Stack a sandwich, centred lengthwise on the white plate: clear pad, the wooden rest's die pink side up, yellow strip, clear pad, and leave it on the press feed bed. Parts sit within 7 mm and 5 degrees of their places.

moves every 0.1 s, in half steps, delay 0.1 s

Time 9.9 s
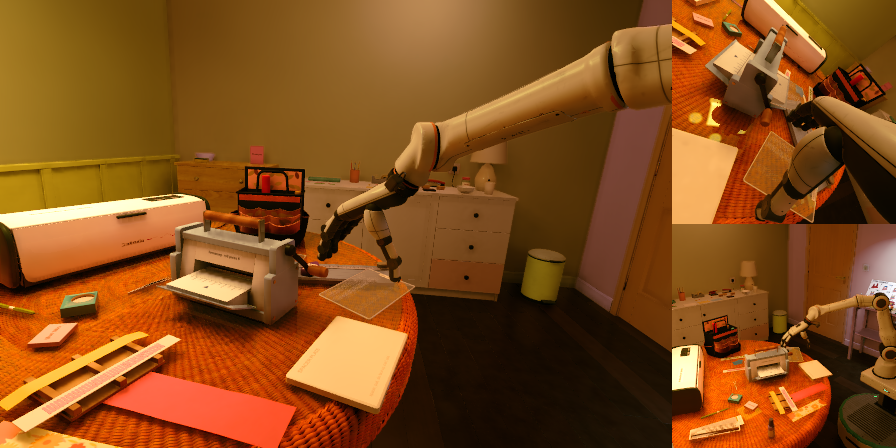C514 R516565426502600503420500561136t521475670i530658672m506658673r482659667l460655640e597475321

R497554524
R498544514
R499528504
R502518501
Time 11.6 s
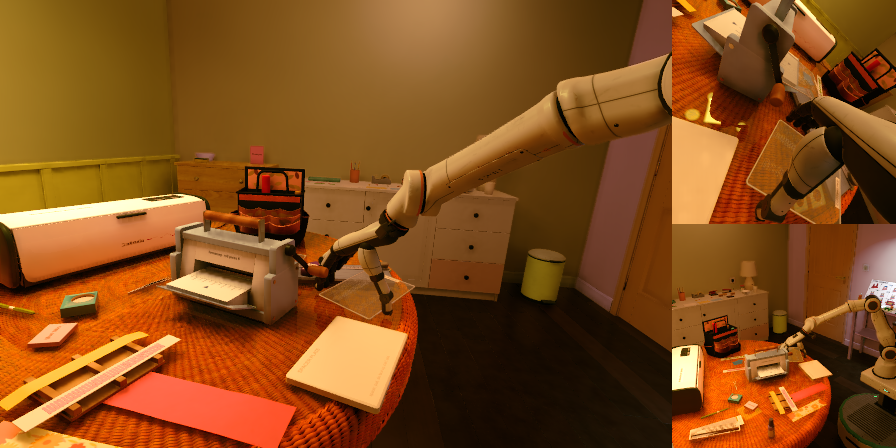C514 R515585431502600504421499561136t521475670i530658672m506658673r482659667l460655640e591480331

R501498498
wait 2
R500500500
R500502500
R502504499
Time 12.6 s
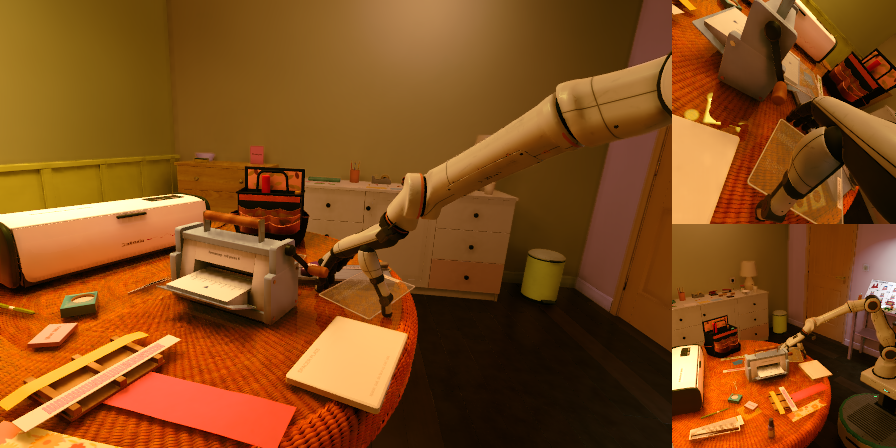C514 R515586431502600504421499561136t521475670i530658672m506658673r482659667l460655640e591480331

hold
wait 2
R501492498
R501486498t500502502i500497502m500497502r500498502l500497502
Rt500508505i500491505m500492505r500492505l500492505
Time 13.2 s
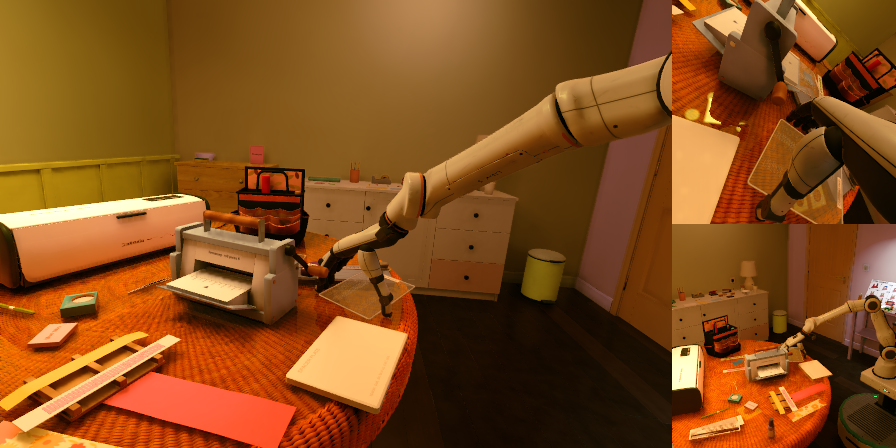C514 R515586431502600504421499561136t521475670i530658672m506658673r482659667l460655640e591480331

Rt500512506i500488506m500488505r500488505l500490507
Rt500513504i500487504m500488503r500487503l501490506
R502498499t501504501i500498501m500500499r500494501l501496502
Rt500503501i500501500m500503499
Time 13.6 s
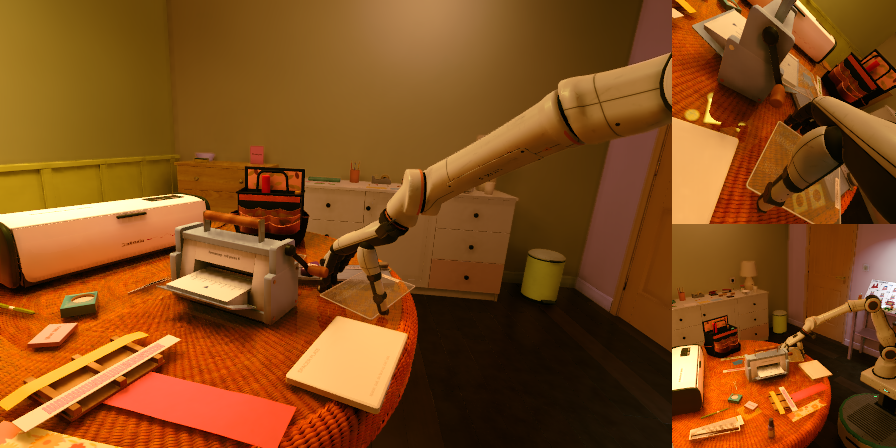C514 R515584431502600504421499561136t521485675i530647677m506647678r482647672l460645647e591480330

Ri500501500
Rt500505502i500496502m500498502r500497500l500499501
hold
Rm500497501
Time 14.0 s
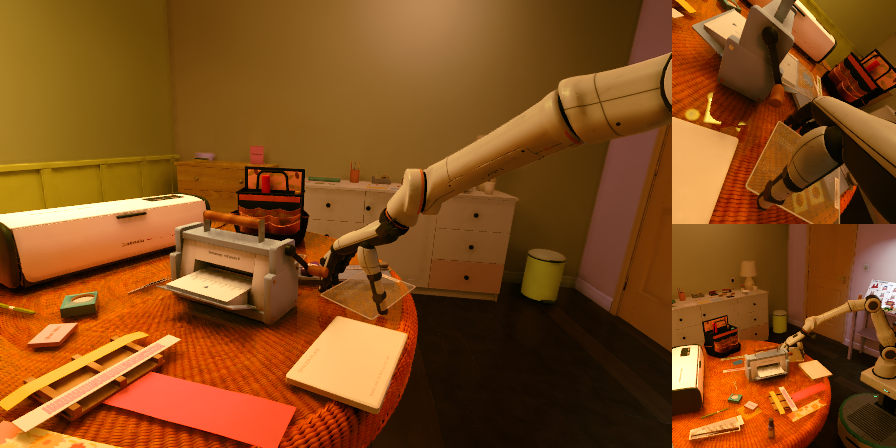C514 R516584431502600504421499561136t521487676i530648677m506650677r482645672l461644647e591480330

Rt500505501i500496501m500498500r500498500l500497501
Rl500498501
Rm500499500
hold
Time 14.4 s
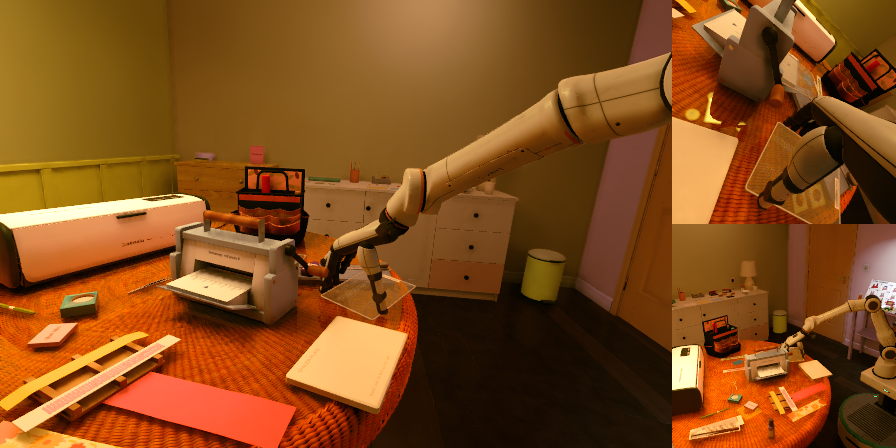C514 R515584431502600504421500561136t521488676i530644678m506646678r482642672l461641649e591480330

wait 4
Rt500503501i500502499r500501500l500501499
Rt500497499i500507497m500504498r500506499l500506497
Rt500491496i500505497m500509496r500513497l500511494
Rt500488495i500513494m500510496r500513497l499511493
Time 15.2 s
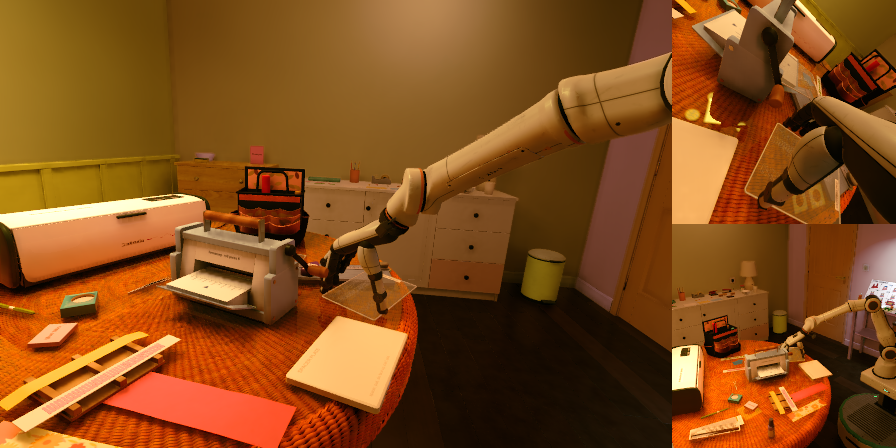C514 R515584431502600504421499561136t521487676i530642679m506648677r482646672l461645647e591480330

Rt500488495i500515494
Rt500495497i500513494m500502499
R500496500t501500500i500509496l499505497
Ri500507496l500504497
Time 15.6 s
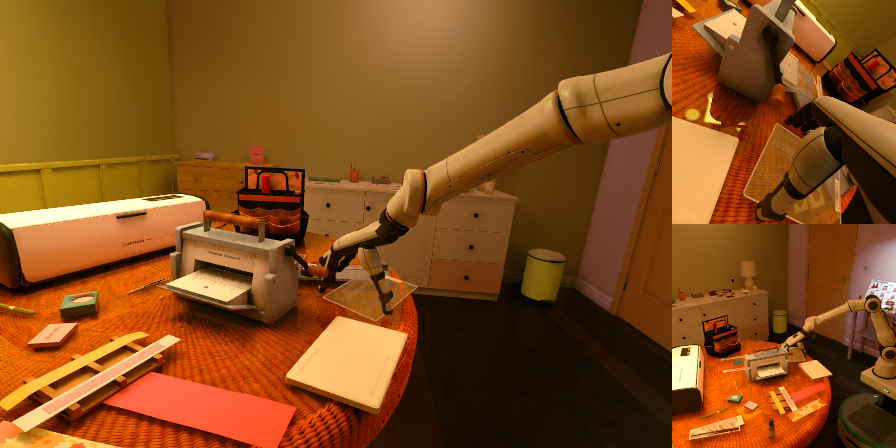C514 R515584431502600504421499561136t521475670i529651676m506656674r482656669l461649644e591480330

Rl499505497
Rt500501500l500501499
Ri501506497
R503498497499498502500
R505498495
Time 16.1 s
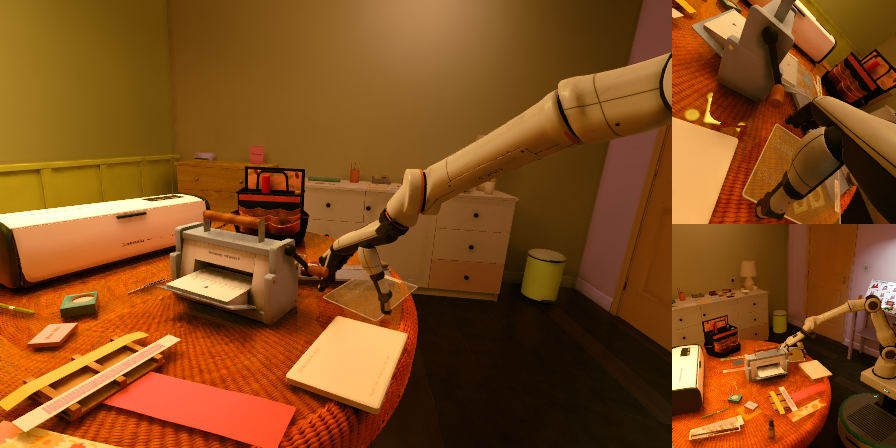C514 R515584431502600504421499561136t522478671i529652676m506656674r482656669l460654641e591480331

R507500496500496500500
R507502496
R507502496502498501500
R505502495501498502500t500505503i500493502m500495503r500494503l500494504
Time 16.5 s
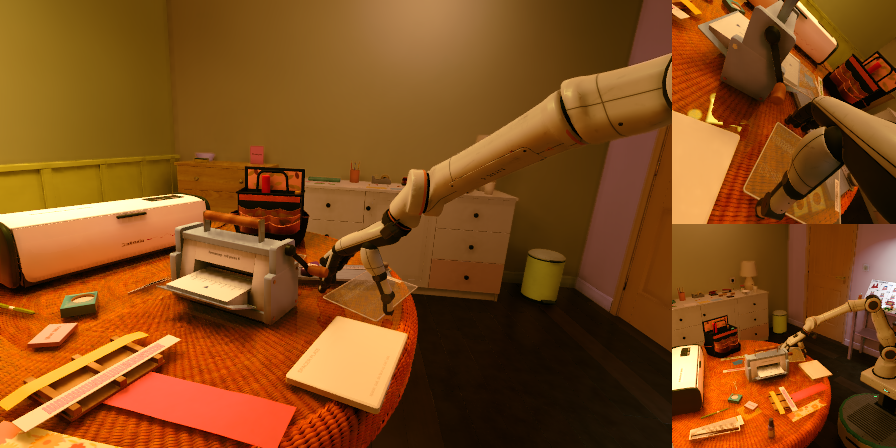C514 R516585430502600504419499559136t522478671i530652676m506656674r482656669l460654641e592479330

Rt500510505m500490504l500491506
R502502499t500503501i500497501m500499500r500491503
Rt500504501i500501500
Rt500504500m500505498
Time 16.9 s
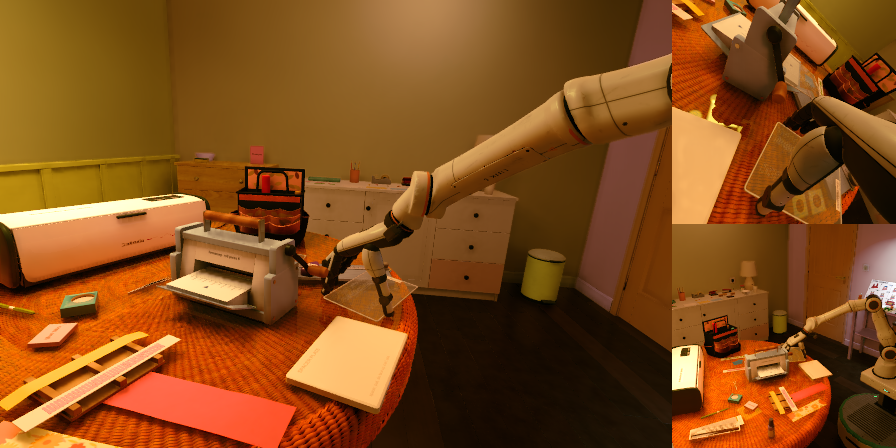C514 R517585430501600504419498558136t522480674i530644678m506649677r482650672l460646646e593479330

Rt500507502i500498501m500499501r500496500l500498501
Rt500506502
Ri500496501
hold
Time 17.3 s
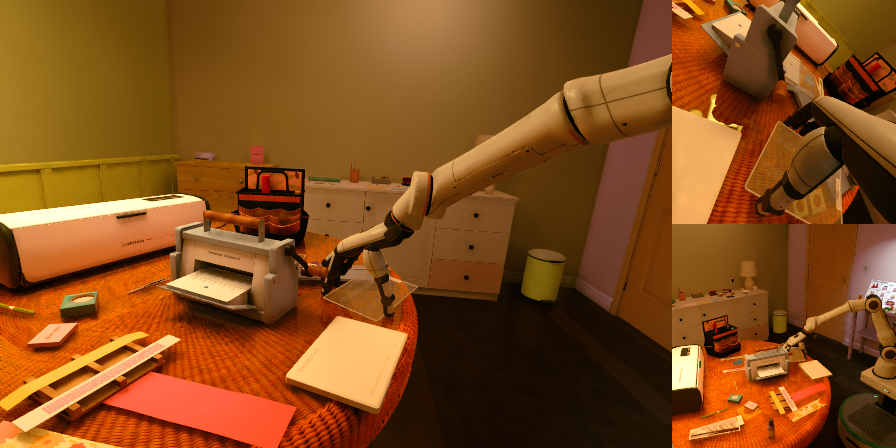C514 R517585430501600504419498558136t522480673i530645678m506652676r482644673l460643648e593479330

hold
Ri500499500
hold
hold
R501502498
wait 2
R502502499500496500500
R503502497500494500500
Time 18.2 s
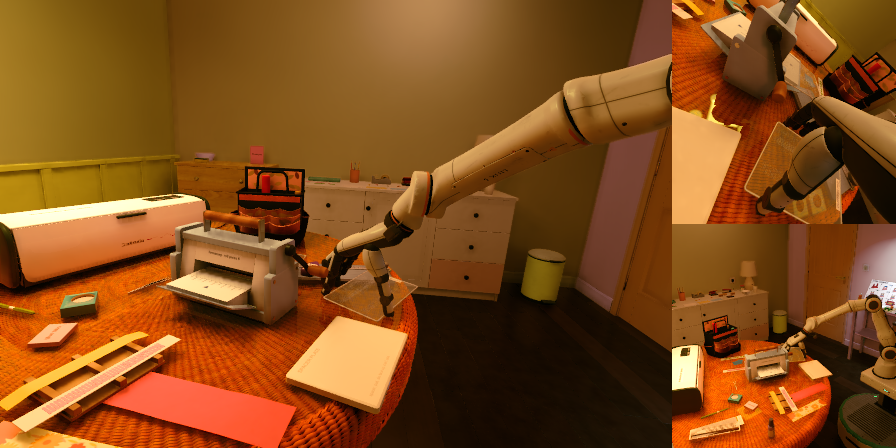C514 R517585430501600504419498558136t522480673i530644678m506651676r482644673l460643648e593479330

R505502497500488500500
R507500498500484500500
R507500498501480502500
R507500498501476502500
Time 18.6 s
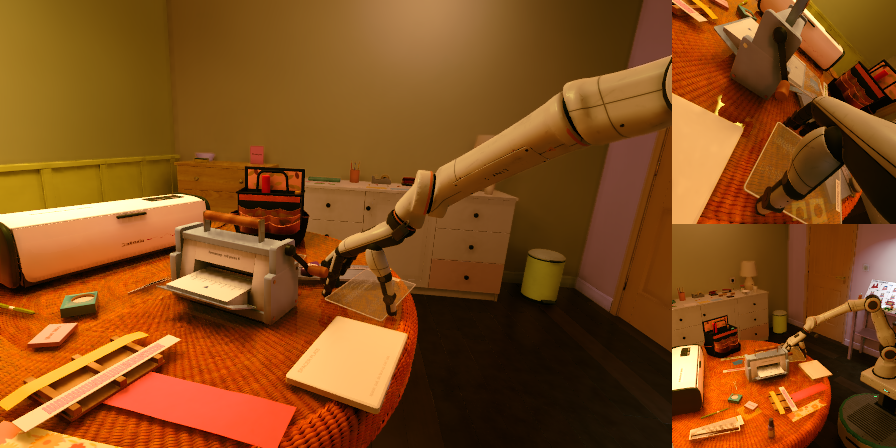C514 R518585430501600504414498550136t522480673i530643678m506651676r482644673l460643648e593480331

R509500498499474502500
R510500501499474502500
R508500500500474500500
R510500501500474500500
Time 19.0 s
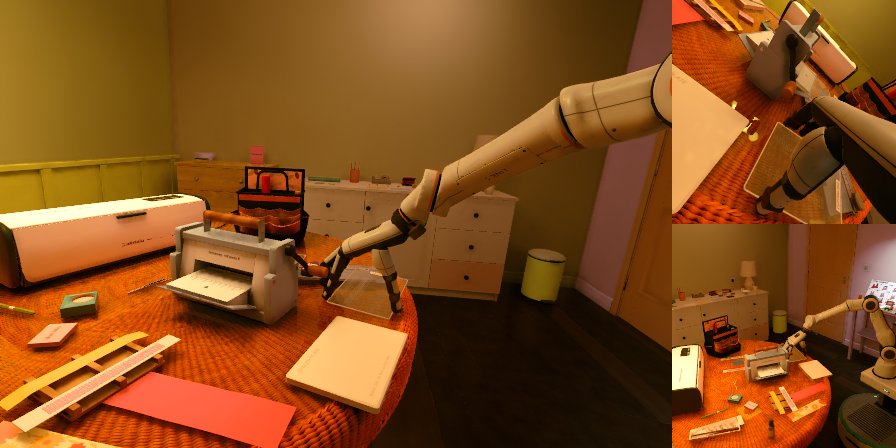C514 R520585429499600504406498533136t522480673i530643679m506651676r482644673l460643648e593481334

R508500500499474502500
R508500502499474502500
R507500504499474502500t498506501
R507500504499474502500
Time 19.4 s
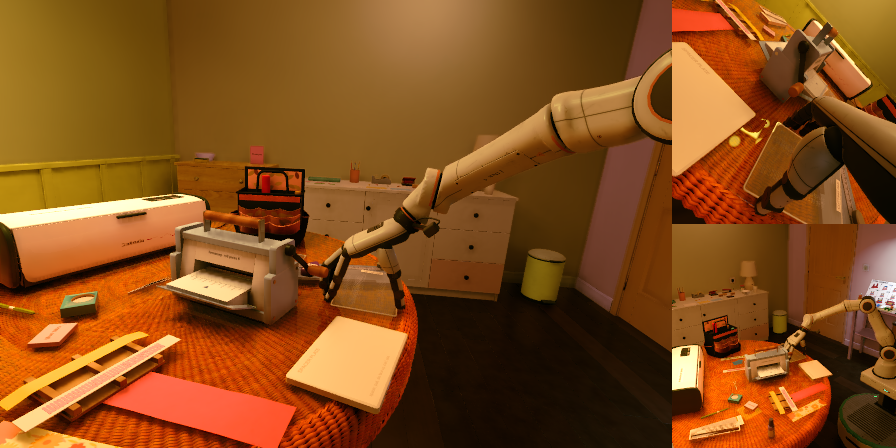C514 R521585430499600504401498515136t523480673i530643679m506651676r482644673l460643648e593483339

R507500504500474500500
R505500504500474500500
R505500504499478502500
R503500503499482502500
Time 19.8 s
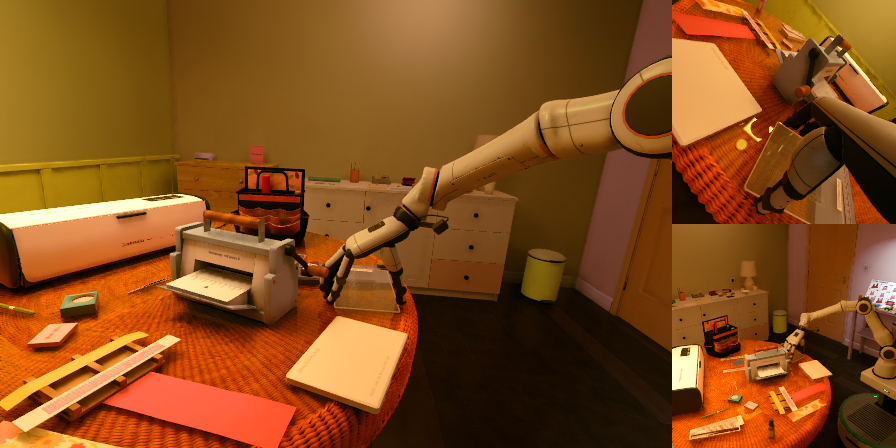C514 R523585431498600504400499496136t522481674i530644678m506651676r482644673l460643648e592486344

R501500502500486500500
R500500500500490500500
hold
hold
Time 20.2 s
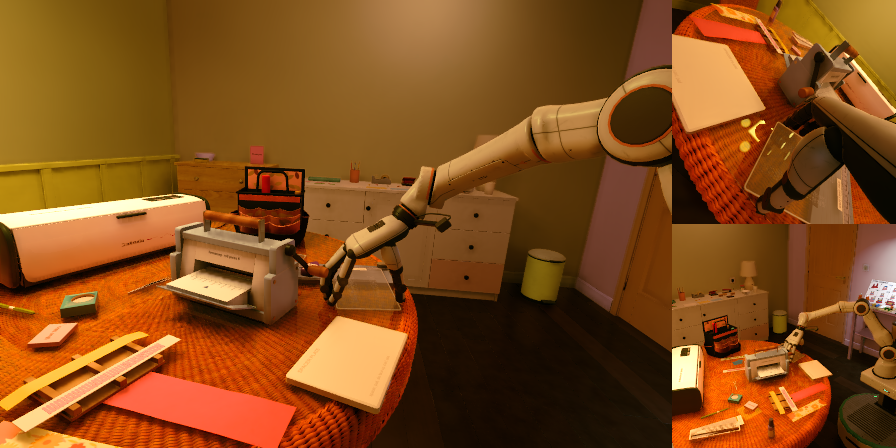C514 R523585431499600504401499487136t522482674i530644678m506651676r482644673l460643648e591489347

R499500502499494502500
R501500504499490502500
R504498509499486502500
R505498512499482502500
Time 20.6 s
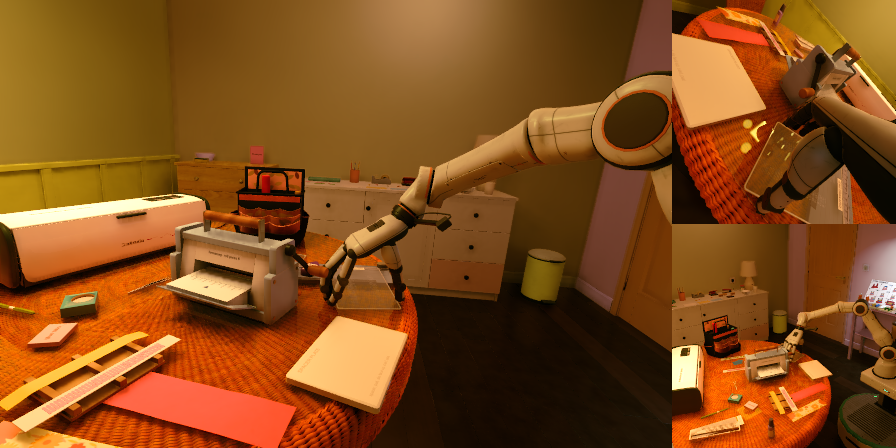C514 R523585432498600503402499482136t522482674i530644678m506651676r482644673l460643648e591490348

R504500516500484500500
R505500518500488500500
R505498520500492500500
R506500523500494500500
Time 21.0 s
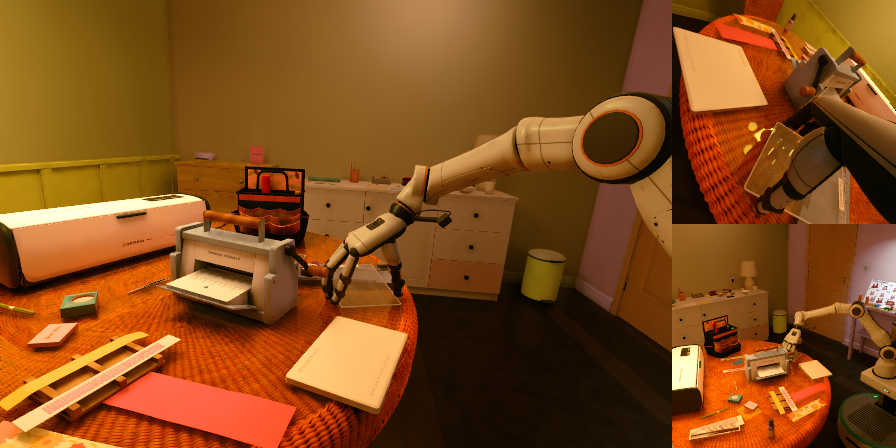C514 R524585436498600503404499472136t522482674i530644678m506651676r482644673l460643648e590494354

R504500522
R502498521
R499500516499498502500
R500500515t499503501
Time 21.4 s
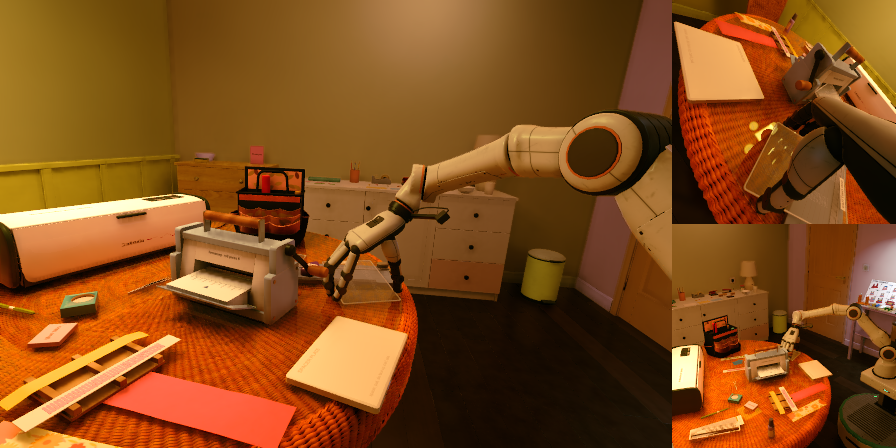C514 R525584440499600503405500470136t522482674i530644678m506651676r482644673l460643648e589498358

R502500509t500501500
R501500504t499500500i500501500m500501500r500501500
Rt500500499i500503499m500502499r500502500l500502499
Rt500500499i500504498m500503498r500503500l500503498
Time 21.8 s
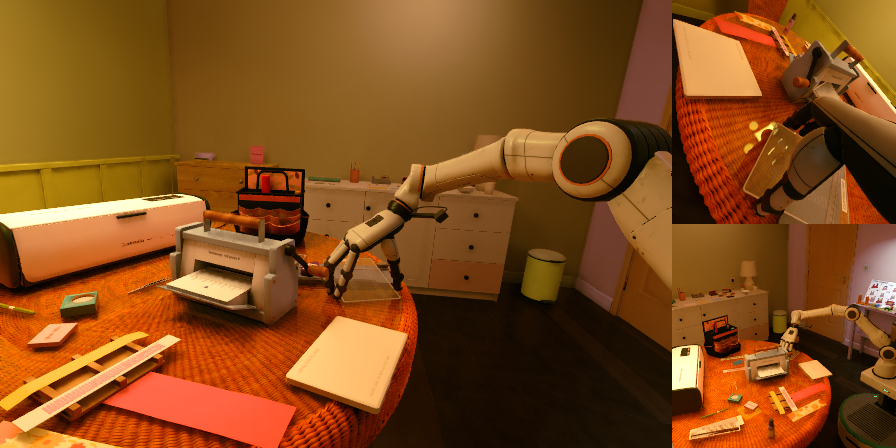C514 R525585442499600503405500470136t522479673i530643679m506652676r482644673l460643648e588501360

R500498500t499499499i500505499m500503498r500503500l500503498
R499498502t499495497i500513495m500505497r500507499l500507496
R498496508496502499500t499495497i500515493r500511495l500508495
R498494516492502498500t499496497i500510495r500511495l500507495
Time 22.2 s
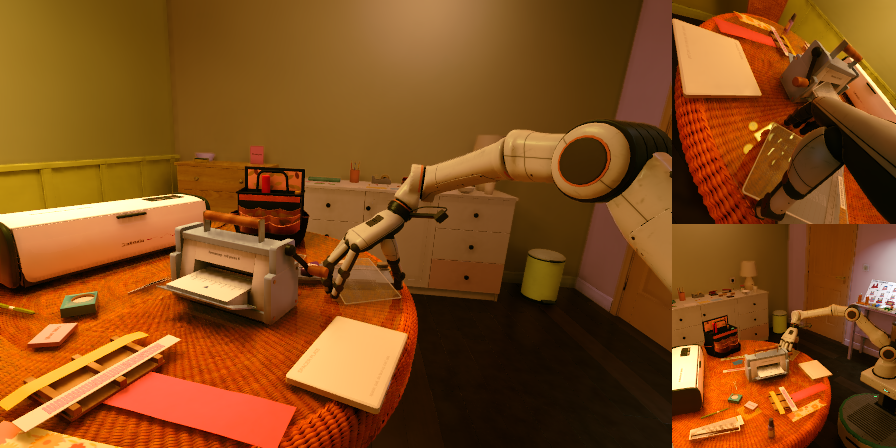C514 R524584443499600502405499470136t522475670i530651676m506656673r482650672l460649644e589501360

R495492524488504499500m500501500l500504497
R496490528486504498500t500501500i500501499
R498492522488504497500t500502501
R499494512492504498500t500502502l499505497
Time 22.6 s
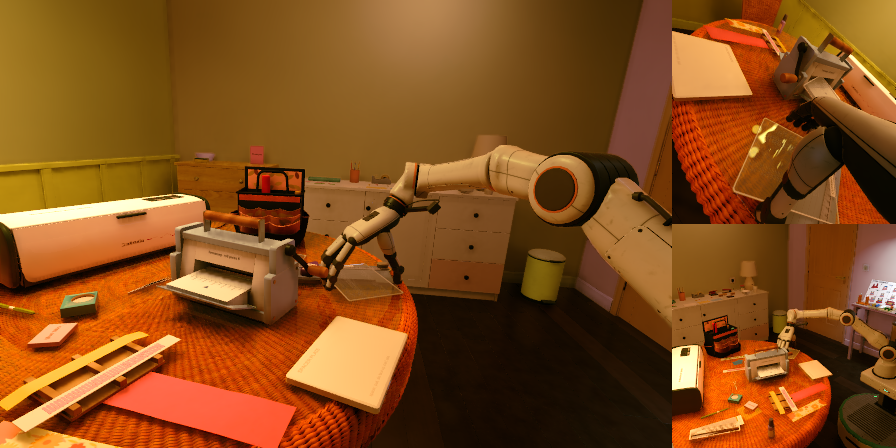C514 R524583448500600493404499472136t521474668i530657672m506658673r482659668l461652643e587511368

R499494504
Rl500503498
R501498498
hold
hold
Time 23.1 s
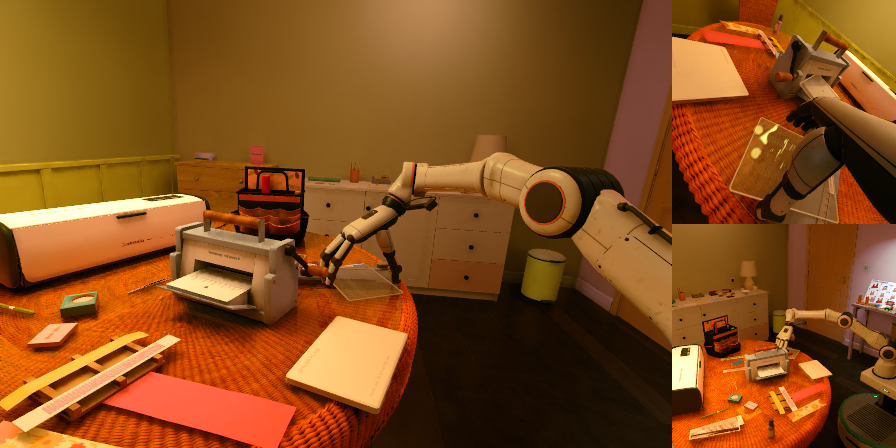C514 R523583449501600491404499474136t521475670i530658672m506658673r482659668l460656640e586516371

R503498497502496501500
R505500495502490501500
R508504494502488501500
R508508494502488501500
R506506493
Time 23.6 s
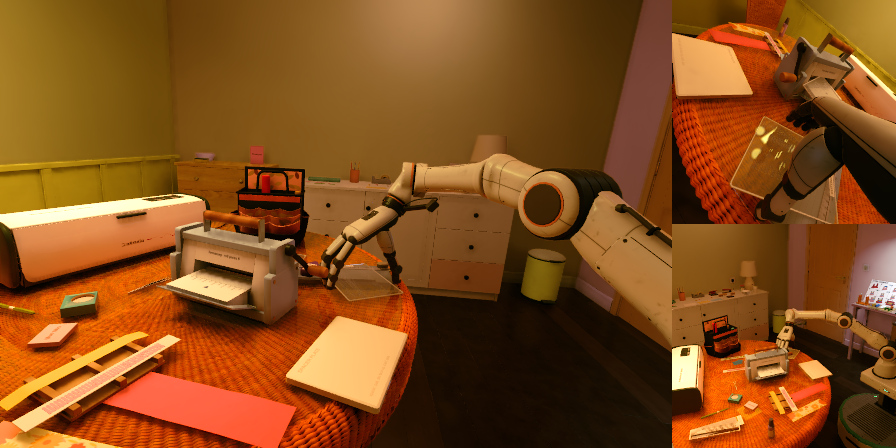C514 R524583449501600492405499468136t521475670i530658672m506658673r482659668l460656640e586517371

R503506497501496498500t500503502i500497502m500497502r500497502l500490506
R502504499t500509505i500492505m500492505r500491505l500489507
R501504498500500500500t500512506i500488506m500488505r500487505
Rt499514505i500487504m500488503r500487503l500498501
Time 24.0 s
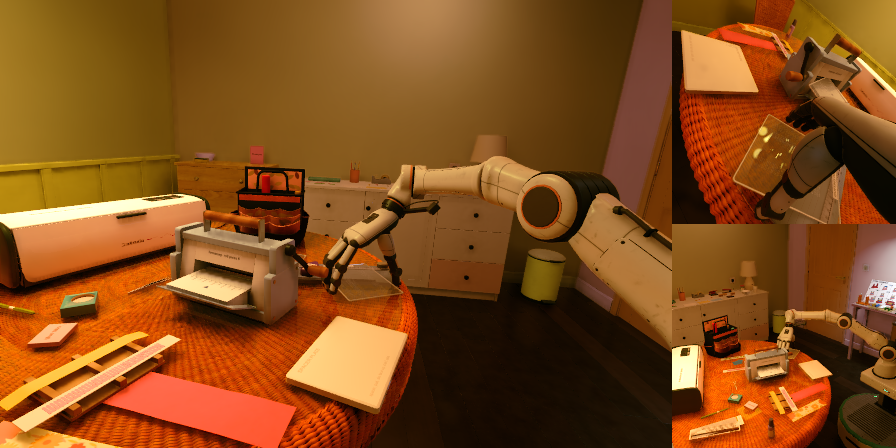C514 R525585448502600493407500464136t522477672i530655674m506655675r482656670l460648645e585518372

Rt499506501i500497501m500498500r500495501l500499501
Rt499512503i500496501m500500499
Rt499521505i500492503m500499500r500497501
Rt499523505i500489503m500497501
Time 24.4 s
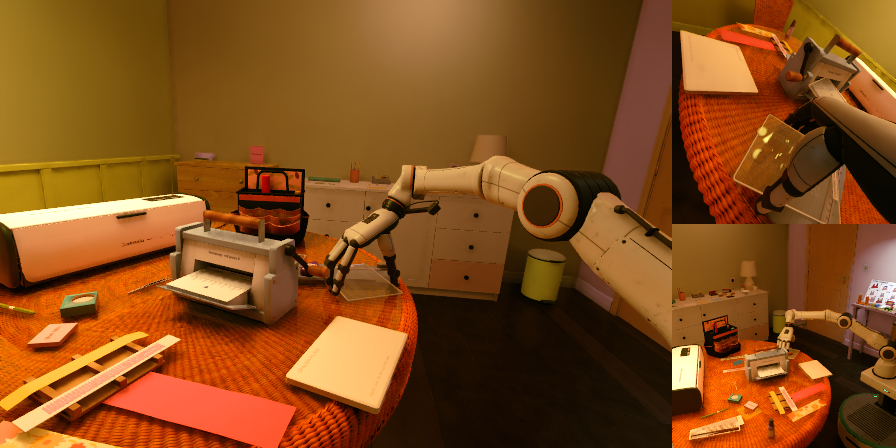C514 R525585448501600493406499465136t523481674i530649676m506650676r482648672l460645647e586517371

Rm500496501
Rt498521504
Rt498520504r501495501
hold
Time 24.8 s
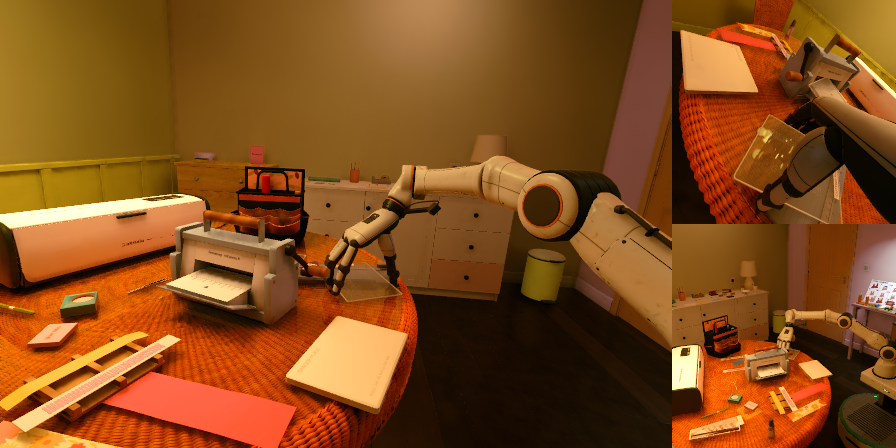C514 R525585448501600493406499465136t523483675i530649676m506650677r482649672l460645647e586517371

hold
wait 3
R501500496
R502498494502500501500
R505494491504500501500
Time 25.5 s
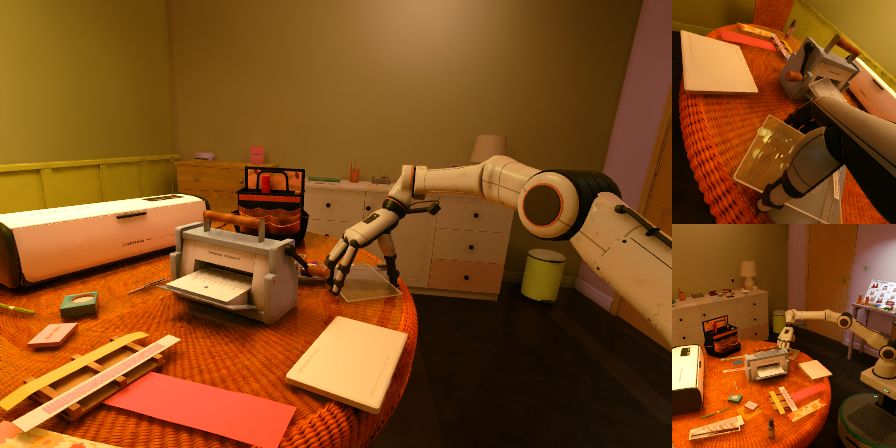C514 R525585448501600493406499465136t523483675i530649677m506650677r482649672l460645647e586517371

R506488485
R510484480504500501500
R514482473
R521480464502504501500
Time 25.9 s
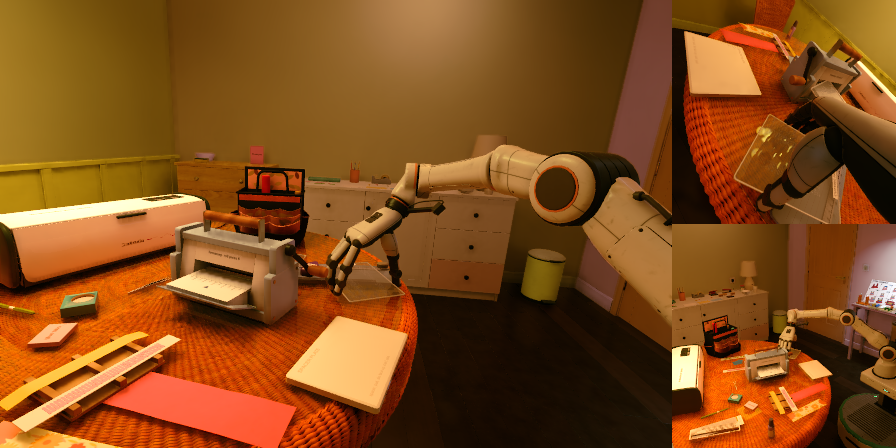C514 R526583445501600496406499465136t522483675i530649676m506650677r482649672l460645647e587511368

R525484457502508501500
R523488448499514502500
R521492442500518500500
R518494437500524500500
